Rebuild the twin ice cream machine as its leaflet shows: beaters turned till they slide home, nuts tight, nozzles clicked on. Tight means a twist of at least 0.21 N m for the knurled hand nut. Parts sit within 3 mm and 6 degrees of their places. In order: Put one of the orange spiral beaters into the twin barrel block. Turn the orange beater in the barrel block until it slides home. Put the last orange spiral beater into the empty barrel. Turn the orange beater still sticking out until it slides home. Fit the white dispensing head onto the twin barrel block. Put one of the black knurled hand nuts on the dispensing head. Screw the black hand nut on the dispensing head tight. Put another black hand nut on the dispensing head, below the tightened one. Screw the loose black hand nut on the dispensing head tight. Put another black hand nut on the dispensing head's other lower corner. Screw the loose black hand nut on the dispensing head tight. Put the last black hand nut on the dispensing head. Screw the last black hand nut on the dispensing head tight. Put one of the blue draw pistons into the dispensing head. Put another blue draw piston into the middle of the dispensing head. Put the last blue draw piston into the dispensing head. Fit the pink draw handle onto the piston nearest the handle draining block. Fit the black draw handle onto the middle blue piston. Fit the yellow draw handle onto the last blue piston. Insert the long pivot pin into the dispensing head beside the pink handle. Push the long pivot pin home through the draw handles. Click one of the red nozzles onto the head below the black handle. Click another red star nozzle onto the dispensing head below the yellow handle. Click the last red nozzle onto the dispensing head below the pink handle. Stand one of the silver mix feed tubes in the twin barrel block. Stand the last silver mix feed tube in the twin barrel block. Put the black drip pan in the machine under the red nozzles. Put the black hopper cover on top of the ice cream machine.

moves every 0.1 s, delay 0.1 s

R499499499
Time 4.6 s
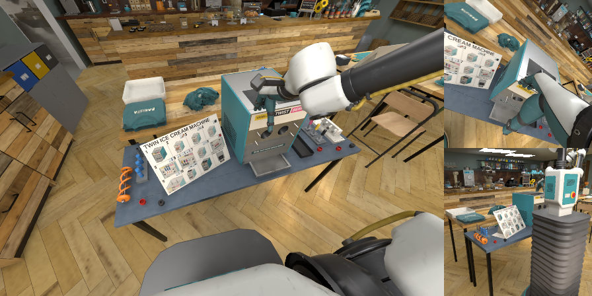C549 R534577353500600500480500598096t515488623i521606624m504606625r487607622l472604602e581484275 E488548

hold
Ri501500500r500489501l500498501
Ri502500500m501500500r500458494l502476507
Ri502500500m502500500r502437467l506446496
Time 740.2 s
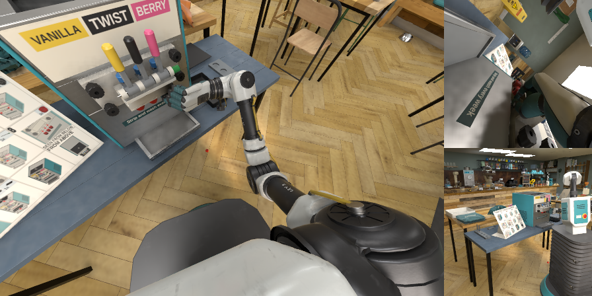C563 R460585341404493529471501404000t517541622i517555624m506545562r490543556l478542551e541617285 E480552

R499508498t499499501i500499500m500500501r500500501l500499501
R498507498t499498502i499502502m500498512r500497510l501497509
R499505498t499499502
Rt500501501i500499501
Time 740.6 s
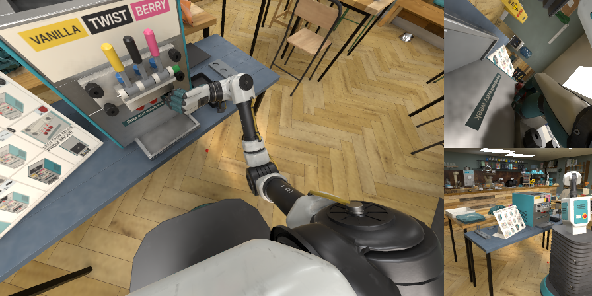C563 R460588341404494528471501404000t515538624i516556625m506543572r490540564l479539558e541617284 E480552

Rt500503500i501496500
Rt500504500i501496500
R500499499t500501500i500499500
R501501499t501507498i501493498m500500499r500500499l500500499
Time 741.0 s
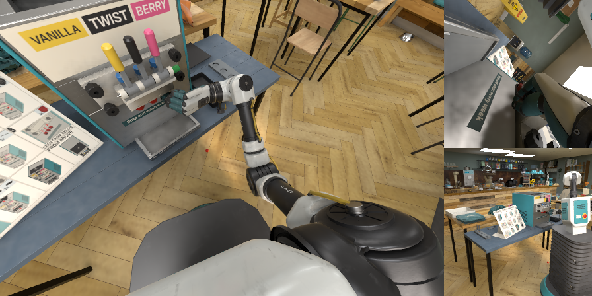C563 R460588341404494528471501404000t515540624i517553626m506543574r490540566l479539560e541617283 E480552

R503502498t501515494i502485494m500500497r500500497l500500497
R504503498t502519492i503481491l501500497
R503502498t501510497i502490497m500500497r500500497l501501497
R501501499t500502499i500498499m500500497r500500497l501501498
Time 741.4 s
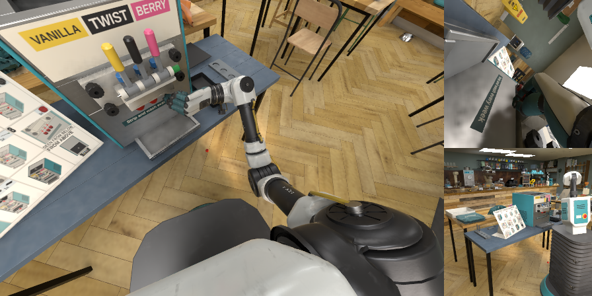C563 R461590341404494528471501404000t515542624i518552625m506543571r490540563l479539556e543618283 E480552

Ri499498499m500500497l500500498
R500499499m500500497r500501498l500500498
Ri501497499m500501498
Rl500501500
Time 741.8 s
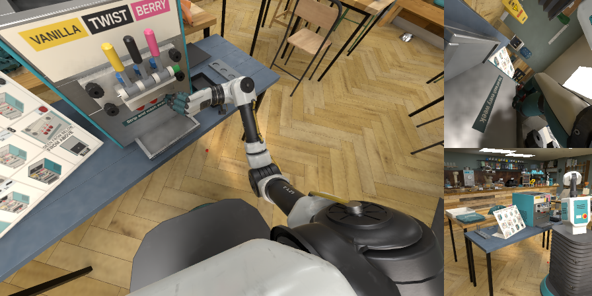C563 R462590341404494528471501404000t515541624i517553625m506544567r490541560l479540554e543618283 E480552

hold
Rm500500501l500500501
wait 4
R499497499
R499495499
R499494499
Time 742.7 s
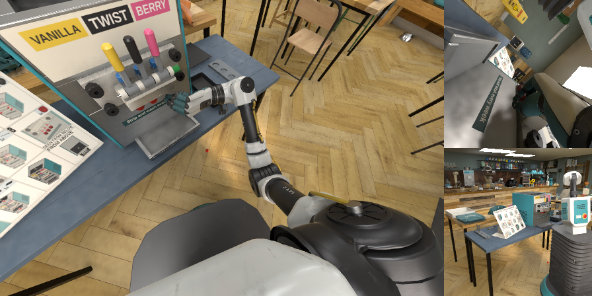C563 R461590341404494528471501404000t515541624i517553625m506544568r490541560l478540555e543618283 E480552

R500493499
R500492499r500500501
R500492499
R499492499
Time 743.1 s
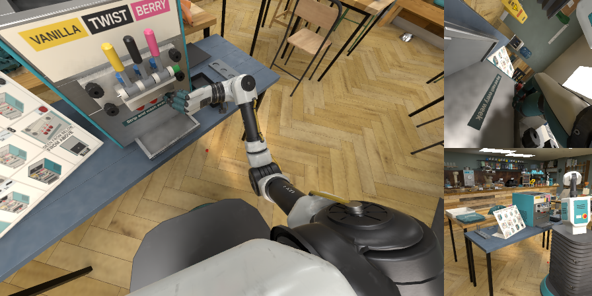C563 R462588341404494528471501404000t515541624i517553625m506544568r490541561l478540555e543617284 E480552

R499493498
R499493498
hold
R500496499
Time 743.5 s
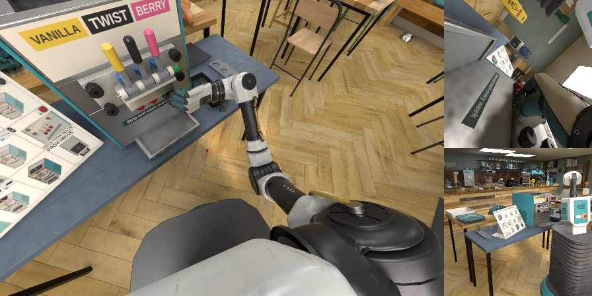C563 R461586341404494528471501404000t515541624i517553625m506544568r490541561l478540555e543617284 E480552

R500498499
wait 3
R499498499
R499497499
R499496499
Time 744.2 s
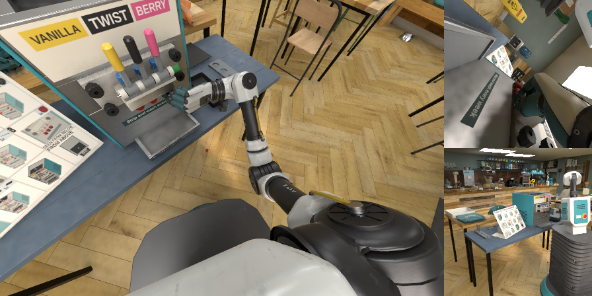C563 R461585341404494528471501404000t515541624i517553625m506544568r490541561l478540555e543617285 E480552

R500495499
hold
hold
R499498498
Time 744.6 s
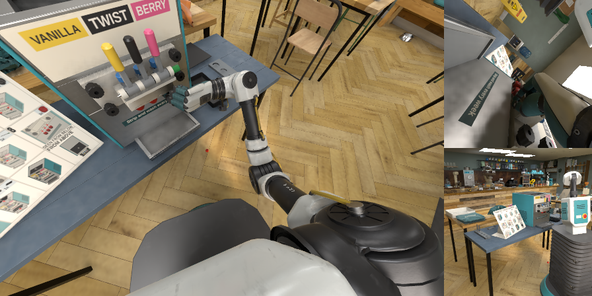C563 R462585341404494528471501404000t516541624i517553625m506544568r490541561l478540555e543617285 E480552

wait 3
R499497499
R499496499
R500495499
Rt499502499i500497499
R499496499t499505498i501494498
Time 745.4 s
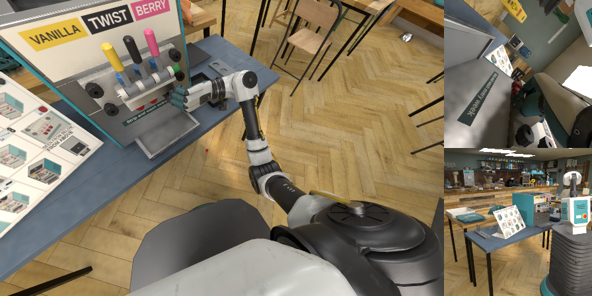C563 R462584341404494528471501404000t517541624i517553626m506544568r490541561l478540555e543616285 E480552

R499496498t499512495i502487495m500500499r500500499
Rt499513495m500500497r500501498l500501498
Rt499513495i502487494r500501497l501501498
Rt499514495i501486494m500500497l501501498
Rm500501498r500501498l500501498
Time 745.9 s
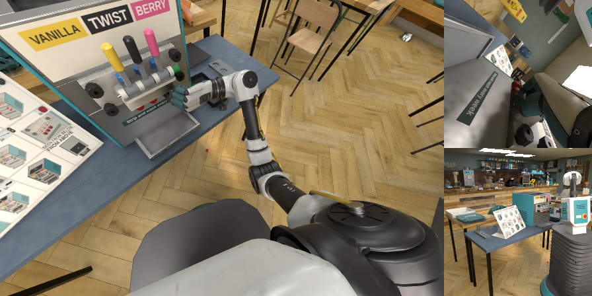C563 R462584340404494529471501404000t518542623i519551625m506544565r490542558l479541553e543616285 E480552

Rt499516494i501484493m500501498r500501498
R499498499t499514495i502486494m500500499r500500499l500500499
R499500499t499501498i501499498m500498503r500498503l501498502
R499503499t498487500i499513500m500497506r500499504l501497504
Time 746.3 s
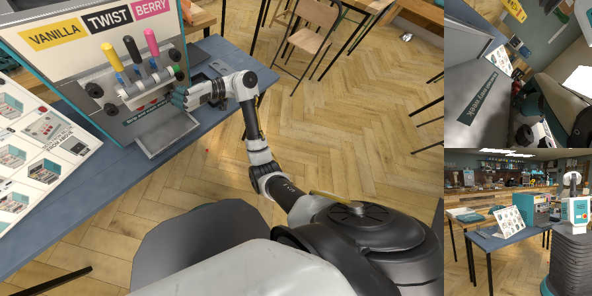C563 R462584340404494528471501404000t517542624i517552625m506545563r490542557l478542552e543616285 E480552

R500508498t498482501i498518501m500499506r500499507l500499504
R500512499i498515501m500500504l500499503
R500513499m500500502r500499505
R502511499m500500502r500500502l500500502
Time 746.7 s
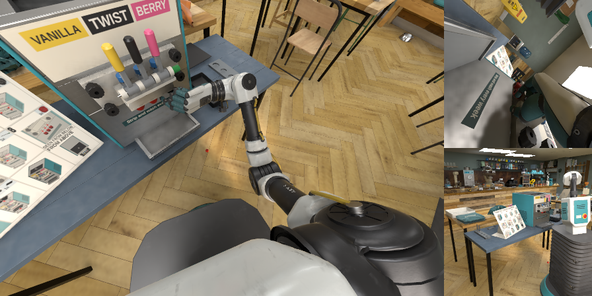C563 R462588341404493528471501404015t515525625i515568626m506543570r490541564l478539556e543617284 E480552

R507510497m500500502r500500502l500500502
R514509495m500500502
R520507492m500500502l501500502
R522504492t500501500m500501502
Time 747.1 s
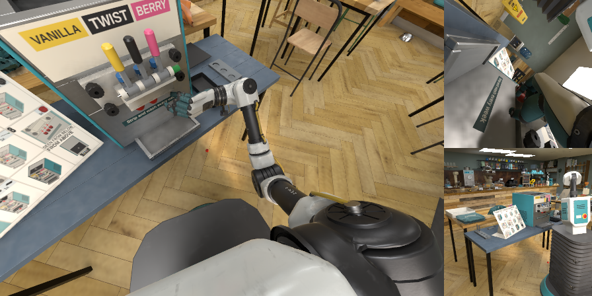C563 R465592340404494529471501404017t515524625i515570625m506543572r490540566l478539558e550618281 E480552

R518502493
R511501495
hold
hold
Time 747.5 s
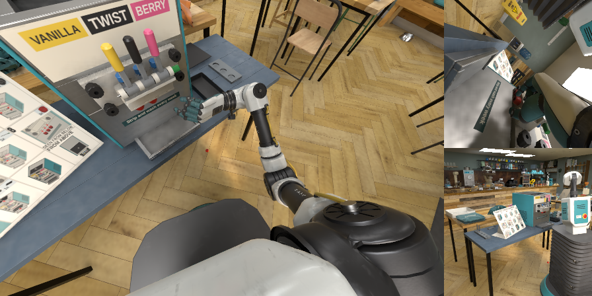C563 R472594337404494529471501404017t515524625i515570625m506543574r490540567l479539560e557618280 E480552

hold
R505504496495501497500
R511512492488502494500
R517522486481504490500
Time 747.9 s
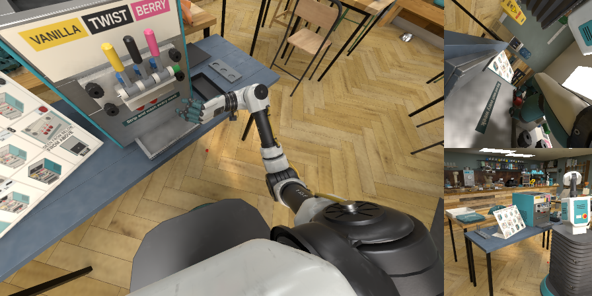C563 R474596336405500530470495405017t515524625i515570625m506543574r490540567l479539560e560618278 E480552

R521528483476505487500
R523532481473507485500
R523533482472508485500
R522535483472508486500
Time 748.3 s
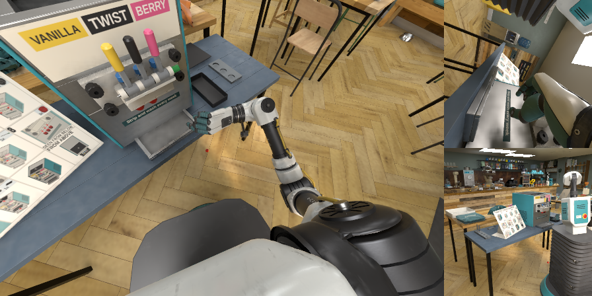C563 R483610330410529533459469414017t515525625i515570625m506543574r490540567l479539560e572618269 E480552

R521537484472509486500
R520539485472510487500
R519541486473511487500
R520543488473513488500
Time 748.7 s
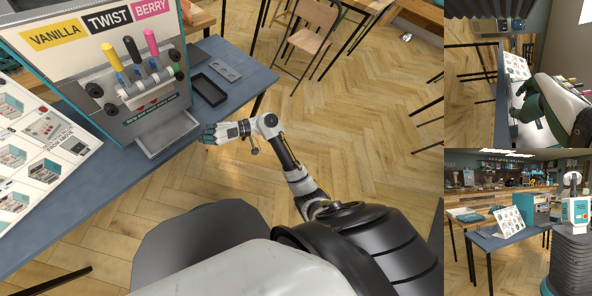C563 R492627324422557528441449437017t515525625i515570625m506543574r490540567l479539560e581617260 E480552

R519545490474514488500
R519547490474515488500
R519549490474516489500
R520549489474517489500
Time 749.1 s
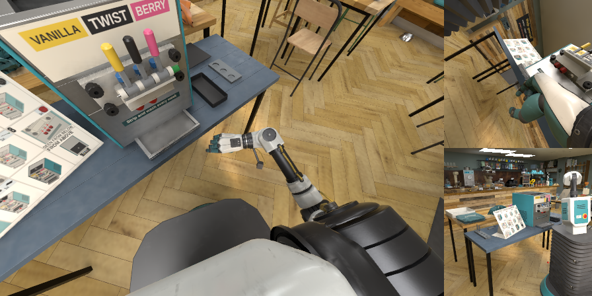C563 R500647320438576517423443472017t515525625i515570625m506543574r490540567l479539560e583618251 E480552

R520549489475517489500
R521549489476518489500
R521550489477519489500
R522549488477520489500
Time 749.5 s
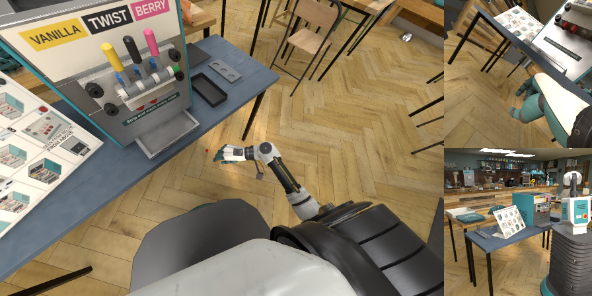C563 R509668316452588502413452511017t515525625i515570625m506543574r490540567l479539560e581619243 E480552

R522549488477520490500
R523550487478521490500
R523550486479521489500
R523549485479521489500
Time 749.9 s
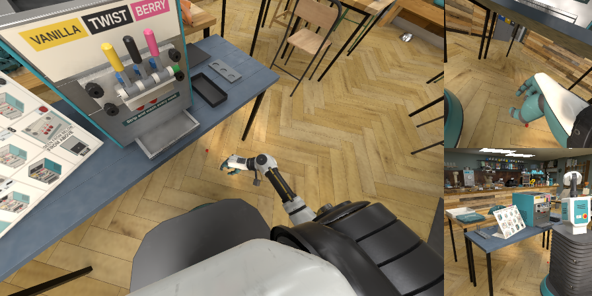C563 R519689310463592485416474548017t515525625i515570625m506543574r490540567l479539560e578621237 E480552

R523548485479522489500
R524547484480523489500
R524547483481523488500
R525547482481523488500
